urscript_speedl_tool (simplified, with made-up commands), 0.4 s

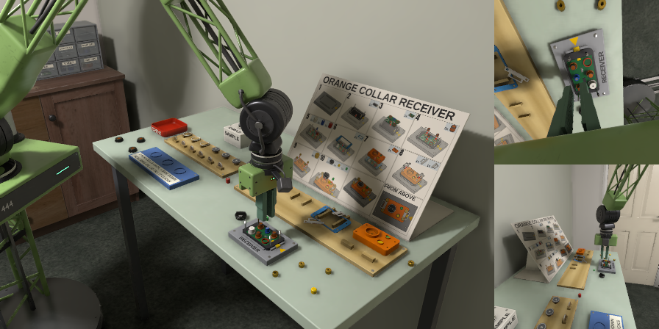R 35 539 783, 0 100 0, -78 0 -63, 13. Camera 1410, -1 46 89, 100 1 0

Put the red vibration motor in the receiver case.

speedl(in_tool([-0.201, -0.068, -0.025, 0.00, 0.00, 0.00]), a=5)
rq_move(199)
